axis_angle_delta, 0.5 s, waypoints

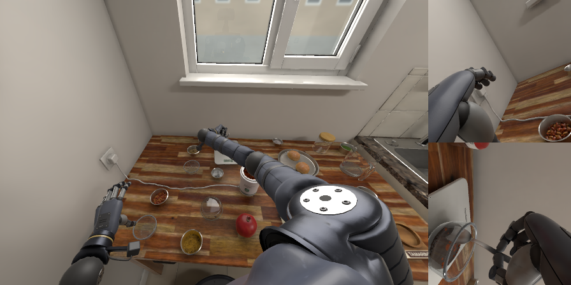R 627 -534 115, -37 -75 -54, 90 -44 0, 0, tips 18 35 107, 19 54 108, 7 44 65, -10 42 58, -22 40 52. L 498 45 173, 54 -37 -76, -73 24 -64, 96, tips 15 23 117, 21 -117 117, 4 -117 118, -13 -118 115, -27 -112 97. Base. Head -37 41. Camera 119 -49 681, 60 -45 -66, -60 -80 0

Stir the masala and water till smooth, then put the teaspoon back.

right position: -3.6 -4.2 -0.5; rotation: 0.91 -0.42 -0.04 3.0; thumb: 0.0 0.4 -0.2; index: 0.0 -0.4 -0.2; middle: 0.0 0.0 0.1; ring: 0.0 0.0 0.1; little: 0.1 0.0 0.1
left position: -0.1 -0.1 0.0; rotation: 0.68 -0.66 -0.33 0.1; thumb: -0.1 0.0 0.0; index: 0.0 -0.1 -0.1; middle: 0.0 0.0 0.0; ring: 0.0 0.0 0.0; little: -0.1 -0.2 -0.2
base: 0.0 0.0 0.0
